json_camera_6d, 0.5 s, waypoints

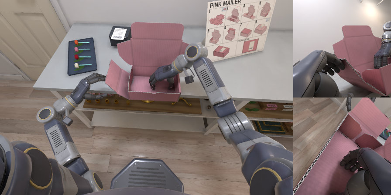R 75 -52 681, 0 53 85, -100 -4 3, 63, tips 16 7 124, 21 85 125, 4 84 124, -13 86 122, -28 88 109. L -188 -44 608, 76 -10 65, -18 92 35, 56, tips 15 -11 125, 21 -82 126, 4 -83 126, -12 -83 122, -27 -85 109. Base. Camera 564, 0 -54 -84
{"right": {"position": [0.075, -0.052, 0.681], "rotation": [-0.050, 0.847, -0.529, -0.999, -0.042, 0.027], "gripper": 0.063, "thumb": [0.016, 0.007, 0.124], "index": [0.021, 0.085, 0.125], "middle": [0.004, 0.084, 0.124], "ring": [-0.013, 0.086, 0.122], "little": [-0.028, 0.088, 0.109]}, "left": {"position": [-0.188, -0.044, 0.608], "rotation": [0.630, 0.383, -0.675, -0.179, 0.918, 0.353], "gripper": 0.056, "thumb": [0.015, -0.011, 0.125], "index": [0.021, -0.082, 0.126], "middle": [0.004, -0.083, 0.126], "ring": [-0.012, -0.083, 0.122], "little": [-0.027, -0.085, 0.109]}, "base": [0.000, 0.000, 0.000]}

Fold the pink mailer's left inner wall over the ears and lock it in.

{"right": {"position": [0.077, -0.040, 0.696], "rotation": [-0.047, 0.841, -0.539, -0.999, -0.041, 0.022], "gripper": 0.060, "thumb": [0.015, 0.010, 0.125], "index": [0.021, 0.085, 0.125], "middle": [0.004, 0.085, 0.125], "ring": [-0.013, 0.086, 0.122], "little": [-0.027, 0.087, 0.109]}, "left": {"position": [-0.168, -0.072, 0.604], "rotation": [0.450, 0.666, -0.595, -0.462, 0.743, 0.483], "gripper": 0.056, "thumb": [0.015, -0.011, 0.125], "index": [0.021, -0.084, 0.125], "middle": [0.004, -0.083, 0.126], "ring": [-0.012, -0.083, 0.122], "little": [-0.028, -0.085, 0.110]}, "base": [0.000, 0.000, 0.000]}
